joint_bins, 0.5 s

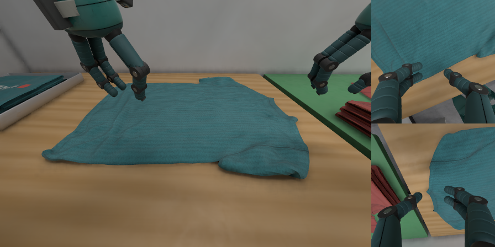R joints 56 98 -53 129 85 -76 -16, 353 -375 157, 15 -9 -98, 42 91 -1, 43, tips 0 -30 145, 12 30 147, -12 30 147. L joints 84 41 -66 106 -102 84 -53, 440 22 157, 16 -15 -98, -70 -72 0, 42, tips 0 30 145, 12 -29 146, -12 -29 146. Torso joints 486. Base. Head -15 38. Camera 191 -23 255, 76 -20 -62, -26 -97 0

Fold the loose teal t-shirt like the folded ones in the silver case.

127 111 125 135 125 121 137 88 128 128 128 128 128 128 128 128 128 113 152 128 139 123 125 142 81 128 129 129 128 128 129 128 127 129 128 128 128 128 128 128
